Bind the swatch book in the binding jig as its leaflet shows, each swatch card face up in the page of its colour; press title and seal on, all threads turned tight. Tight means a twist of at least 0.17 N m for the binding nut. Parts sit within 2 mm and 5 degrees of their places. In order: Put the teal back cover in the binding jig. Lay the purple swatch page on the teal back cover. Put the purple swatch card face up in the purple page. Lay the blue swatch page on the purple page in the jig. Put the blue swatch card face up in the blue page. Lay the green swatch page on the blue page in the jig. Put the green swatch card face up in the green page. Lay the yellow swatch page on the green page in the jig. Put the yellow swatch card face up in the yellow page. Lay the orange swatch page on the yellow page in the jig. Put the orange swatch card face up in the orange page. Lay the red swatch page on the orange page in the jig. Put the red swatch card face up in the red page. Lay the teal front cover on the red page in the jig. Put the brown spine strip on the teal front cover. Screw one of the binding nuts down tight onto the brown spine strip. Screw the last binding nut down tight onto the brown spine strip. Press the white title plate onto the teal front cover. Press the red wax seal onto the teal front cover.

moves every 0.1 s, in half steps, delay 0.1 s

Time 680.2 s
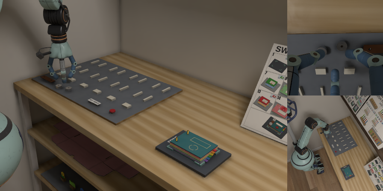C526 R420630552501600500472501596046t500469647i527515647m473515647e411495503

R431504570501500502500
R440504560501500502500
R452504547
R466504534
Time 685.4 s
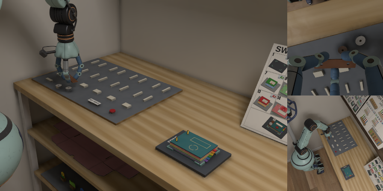C526 R432626538499600500499500600029t500478646i519511646m479511647e415490494

R581500429499532498500
R581502429499532498500
R581500429499532498500
R581500429499534498500
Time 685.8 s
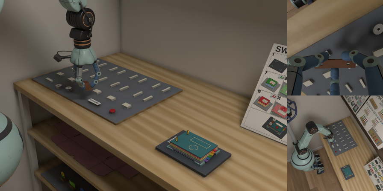C526 R450626522499600501523500597029t500478646i519511646m479511647e423489487

R581500429499534498500
R581500429499532498500
R581500429499532498500t500500501i498501499m504498498
R581502429498532499500
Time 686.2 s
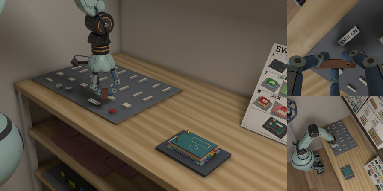C526 R469626507500600501547499588029t500478646i519511646m479511647e431489480

R581502429498532499500
R583500429499532498500t500501499i499502500
R581500429499532498500
R581500429499534498500
